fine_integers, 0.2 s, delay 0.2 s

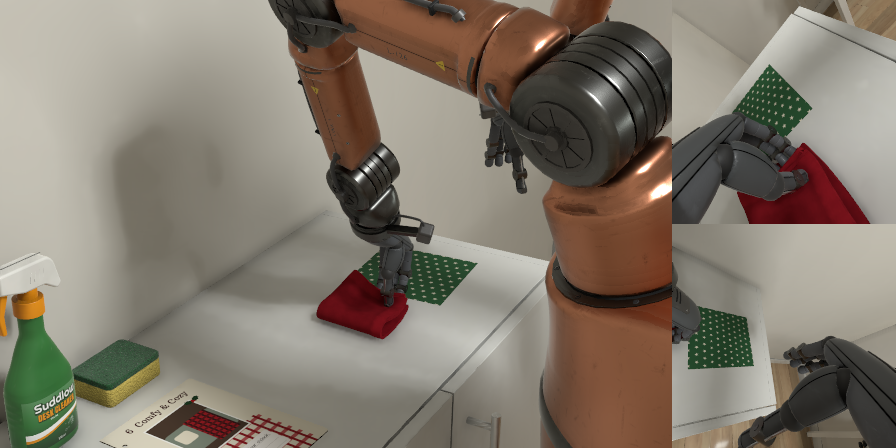R 455 67 199, 0 0 -100, 100 0 0, 81, tips 13 -10 103, 18 89 104, 3 90 105, -11 90 102. L 481 211 26, -12 9 -99, -78 61 15, 14, tips 13 -25 104, 18 -51 105, 4 -51 105, -11 -51 102. Camera -807 615 726, 89 -22 -40, -25 -97 0
45510,6695,19936,-22232,-22193,11,8060,1251,-1033,10330,1776,8897,10428,329,8961,10529,-1056,8988,10219,48132,21072,2555,13413,-27578,-2092,1361,1284,-2478,10448,1786,-5123,10539,361,-5075,10535,-1074,-5088,10222

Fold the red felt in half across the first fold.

45495,6696,19941,-22233,-22194,6,8060,1251,-1032,10330,1776,8896,10428,329,8961,10529,-1056,8988,10219,47816,21416,2625,13425,-27570,-2087,0,1288,-3200,10466,1790,-4252,10557,360,-4250,10552,-1069,-4287,10229
